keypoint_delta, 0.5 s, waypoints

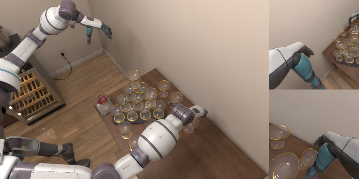R 238 997 461, 0 100 0, 88 0 48, 110, tips 21 -7 153, 30 123 155, 6 123 154. L -306 717 926, 0 100 0, -96 0 -29, 119, tips 21 13 152, 30 -130 154, 6 -130 154. Camera 1123, -9 81 58, 99 11 0

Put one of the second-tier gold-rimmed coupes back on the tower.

R500528500496500498504500502t500500500i500499500m500500500 L500500500
